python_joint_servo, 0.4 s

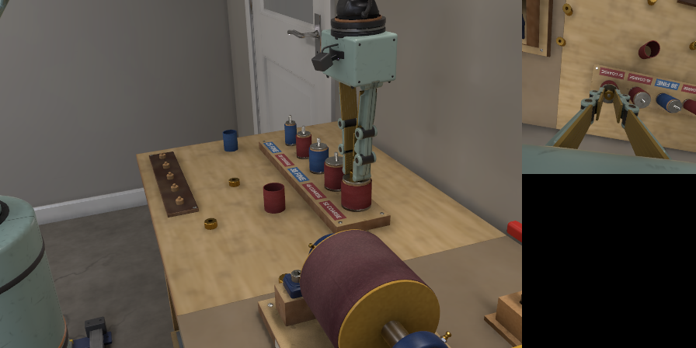R joints 101 33 105 0 42 -15, -116 -725 908, 0 0 -100, 100 6 0, 24. Torso joints 19. Base. Camera -930 -314 1300, 88 -24 -41, -29 -95 -6
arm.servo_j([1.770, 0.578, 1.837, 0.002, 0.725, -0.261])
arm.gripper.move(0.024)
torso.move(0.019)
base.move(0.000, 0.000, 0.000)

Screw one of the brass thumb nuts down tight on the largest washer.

arm.servo_j([1.769, 0.577, 1.839, -0.001, 0.723, 0.103])
arm.gripper.move(0.011)
